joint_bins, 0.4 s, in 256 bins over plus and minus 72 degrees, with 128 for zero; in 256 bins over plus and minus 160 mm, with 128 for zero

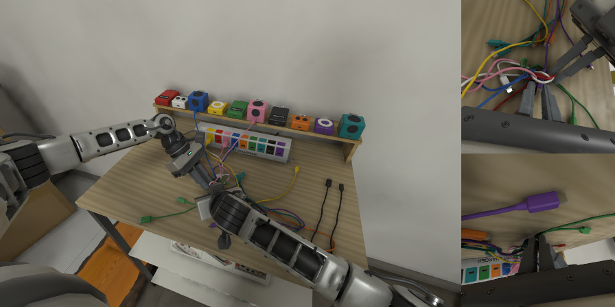R joints 42 -7 -81 79 9 -54 44, 413 232 22, 51 54 -67, -73 69 0, 5. L joints 43 58 -56 82 -74 71 -84, 442 267 29, -2 -61 -79, -100 3 0, 13. Torso joints 464. Base. Head 25 42. Camera 116 35 504, 67 31 -67, 42 -91 0

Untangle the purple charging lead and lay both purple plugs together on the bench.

128 128 128 128 128 128 128 0 129 127 128 126 128 130 126 30 128 128 128 128 128 128
